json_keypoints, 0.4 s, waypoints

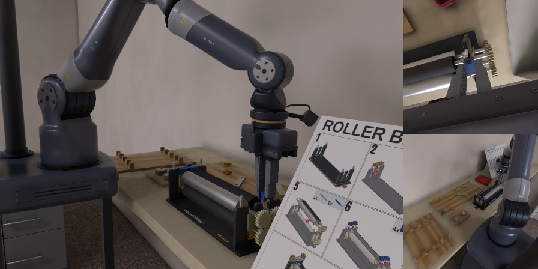R 343 -452 115, -1 1 -100, 0 -100 -1, 16. Base. Camera -94 -979 337, 48 86 -17, 87 -49 0
{"arm": {"points": [343.5, -452.9, 234.6, 342.7, -433.8, 114.7, 342.9, -470.2, 114.5]}, "base": [0.0, 0.0, 0.000]}

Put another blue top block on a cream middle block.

{"arm": {"points": [342.9, -451.6, 225.5, 341.8, -437.1, 105.5, 342.0, -465.5, 105.5]}, "base": [0.0, 0.1, 0.000]}
